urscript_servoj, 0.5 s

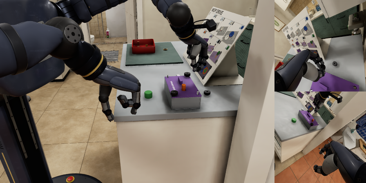R joints 100 54 -95 127 77 -56 32, 452 -107 1006, 0 0 -100, 69 72 0, 27, tips 15 17 124, 15 75 125, 6 43 74, -10 41 66, -21 39 59. L joints 116 38 -124 98 76 -89 123, 578 280 993, 2 0 -100, -42 -91 0, 15, tips 15 -30 124, 24 -61 125, 6 -59 125, -10 -43 56, -22 -42 51. Torso joints 673. Base. Camera 656 -509 1286, -34 83 -45, 93 36 -4
servoj([1.7371, 0.9485, -1.6644, 2.2154, 1.3457, -0.9770, 0.5598]) # right
rq_move(184) # right
set_thumb([0.015, 0.017, 0.124]) # right
set_index([0.015, 0.075, 0.125]) # right
set_middle([0.006, 0.043, 0.074]) # right
set_ring([-0.010, 0.041, 0.066]) # right
set_little([-0.021, 0.039, 0.059]) # right
servoj([2.0209, 0.6554, -2.1556, 1.7181, 1.3195, -1.5620, 2.1510]) # left
rq_move(216) # left
set_thumb([0.015, -0.030, 0.124]) # left
set_index([0.024, -0.061, 0.125]) # left
set_middle([0.006, -0.059, 0.125]) # left
set_ring([-0.010, -0.043, 0.056]) # left
set_little([-0.022, -0.042, 0.051]) # left
set_torso([0.673])
set_base([0.000, 0.000, 0.0000])

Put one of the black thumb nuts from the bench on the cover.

servoj([1.7346, 0.9474, -1.6659, 2.2144, 1.3415, -0.9750, 0.5607]) # right
set_thumb([0.015, 0.018, 0.124]) # right
set_middle([0.006, 0.043, 0.073]) # right
set_little([-0.021, 0.038, 0.059]) # right
servoj([2.0354, 0.6877, -2.1701, 1.8401, 1.6861, -1.8354, 2.8719]) # left
rq_move(254) # left
set_thumb([0.017, -0.046, 0.119]) # left
set_index([0.022, -0.052, 0.122]) # left
set_middle([0.006, -0.052, 0.122]) # left
set_torso([0.675])
set_base([0.000, 0.000, 0.0004])
